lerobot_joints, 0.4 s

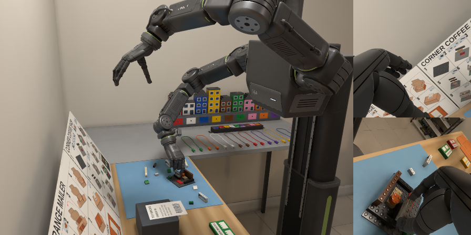R joints 50 57 -90 96 106 -49 -88, 370 -200 838, 1 1 -100, -30 95 1, 17, tips 13 19 104, 13 59 105, 5 38 53, -9 35 47, -18 35 43. L joints 124 12 -110 87 88 -69 76, 569 -22 1250, 0 0 -100, -100 0 0, 81, tips 13 10 103, 18 -89 104, 3 -90 105, -11 -90 102, -24 -88 86. Torso joints 834. Base. Camera 697 898 1412, -27 -92 -29, -96 27 1
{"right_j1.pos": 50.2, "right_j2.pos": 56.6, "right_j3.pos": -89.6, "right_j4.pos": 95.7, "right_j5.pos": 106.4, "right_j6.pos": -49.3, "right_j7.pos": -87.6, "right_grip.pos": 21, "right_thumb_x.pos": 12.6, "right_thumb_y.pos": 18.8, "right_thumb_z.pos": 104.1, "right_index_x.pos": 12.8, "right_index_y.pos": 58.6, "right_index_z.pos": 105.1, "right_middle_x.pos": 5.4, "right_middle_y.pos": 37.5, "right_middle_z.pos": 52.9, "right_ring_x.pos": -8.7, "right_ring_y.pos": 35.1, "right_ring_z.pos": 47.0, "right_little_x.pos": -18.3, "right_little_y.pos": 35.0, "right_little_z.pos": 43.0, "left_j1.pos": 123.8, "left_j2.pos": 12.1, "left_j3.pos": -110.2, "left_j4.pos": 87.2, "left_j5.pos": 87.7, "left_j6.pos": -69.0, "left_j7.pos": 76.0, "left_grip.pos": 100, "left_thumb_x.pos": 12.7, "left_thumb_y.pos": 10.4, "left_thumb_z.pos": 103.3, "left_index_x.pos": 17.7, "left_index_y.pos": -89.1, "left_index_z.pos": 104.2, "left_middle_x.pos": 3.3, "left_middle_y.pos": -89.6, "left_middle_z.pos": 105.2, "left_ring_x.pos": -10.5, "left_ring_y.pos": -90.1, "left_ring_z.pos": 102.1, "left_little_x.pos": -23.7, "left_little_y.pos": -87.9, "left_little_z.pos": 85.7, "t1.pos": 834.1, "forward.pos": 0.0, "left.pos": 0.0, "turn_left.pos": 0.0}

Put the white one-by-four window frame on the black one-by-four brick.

{"right_j1.pos": 49.8, "right_j2.pos": 56.3, "right_j3.pos": -89.6, "right_j4.pos": 95.3, "right_j5.pos": 106.4, "right_j6.pos": -49.0, "right_j7.pos": -87.9, "right_grip.pos": 2, "right_thumb_x.pos": 13.8, "right_thumb_y.pos": 28.1, "right_thumb_z.pos": 102.3, "right_index_x.pos": 13.8, "right_index_y.pos": 49.8, "right_index_z.pos": 103.2, "right_middle_x.pos": 5.4, "right_middle_y.pos": 37.5, "right_middle_z.pos": 52.8, "right_ring_x.pos": -8.9, "right_ring_y.pos": 35.3, "right_ring_z.pos": 46.7, "right_little_x.pos": -17.7, "right_little_y.pos": 34.2, "right_little_z.pos": 43.6, "left_j1.pos": 123.7, "left_j2.pos": 12.1, "left_j3.pos": -110.2, "left_j4.pos": 87.1, "left_j5.pos": 87.7, "left_j6.pos": -69.0, "left_j7.pos": 76.0, "left_grip.pos": 100, "left_thumb_x.pos": 12.7, "left_thumb_y.pos": 10.4, "left_thumb_z.pos": 103.3, "left_index_x.pos": 17.7, "left_index_y.pos": -89.1, "left_index_z.pos": 104.2, "left_middle_x.pos": 3.3, "left_middle_y.pos": -89.6, "left_middle_z.pos": 105.2, "left_ring_x.pos": -10.5, "left_ring_y.pos": -90.1, "left_ring_z.pos": 102.1, "left_little_x.pos": -23.7, "left_little_y.pos": -87.9, "left_little_z.pos": 85.7, "t1.pos": 834.1, "forward.pos": 0.2, "left.pos": 0.0, "turn_left.pos": 0.0}
